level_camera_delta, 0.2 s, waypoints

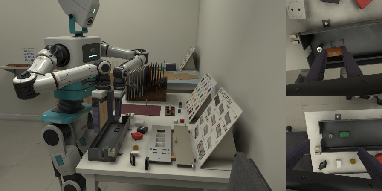R -170 421 1056, 0 100 0, 28 0 96, 128. L -141 494 1355, -7 100 6, -11 5 -99, 39. Base. Camera 579, 0 26 97, 100 -1 0

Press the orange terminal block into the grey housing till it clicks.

R500500500 L496534495499499500461 B500500500
